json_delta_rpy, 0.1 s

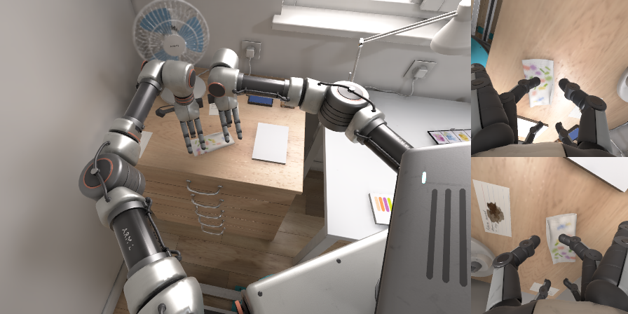R 700 23 90, 5 0 -100, -100 4 -5, 30, tips 0 -25 145, 23 103 129, 0 23 147, -23 103 129. L 695 155 89, 5 0 -100, 100 -4 5, 30, tips 0 25 145, 23 -99 133, 0 -23 146, -23 -95 135. Base. Camera 104 203 754, 53 -20 -83, -34 -94 1

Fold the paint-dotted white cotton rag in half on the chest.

{"right": {"position": {"x": -6.9, "y": 0.2, "z": 7.0}}, "left": {"position": {"x": -7.0, "y": 0.5, "z": 7.2}}}
